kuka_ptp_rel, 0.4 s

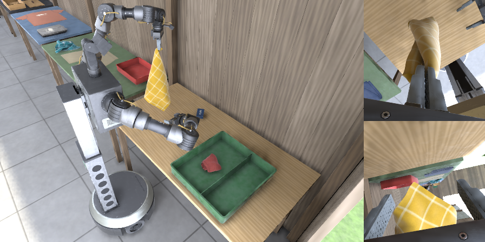R joints 64 47 -90 101 -31 27 46, 460 -111 157, -12 89 -45, -99 -14 0, 90. L joints 155 -5 -139 75 -61 76 -61, 499 85 603, 0 0 -100, -64 -77 0, 2. Torso joints 833. Base. Camera -177 -1219 1252, 41 63 -66, 84 -54 1

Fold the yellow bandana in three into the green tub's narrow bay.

R: PTP_REL {A1 1.33, A2 -3.80, A3 -0.56, A4 -4.38, A5 -1.69, A6 3.92, A7 -1.67}
L: PTP_REL {A1 1.02, A2 0.17, A3 -1.60, A4 1.62, A5 6.20, A6 0.38, A7 -9.03}
L: GRIP(0.7)
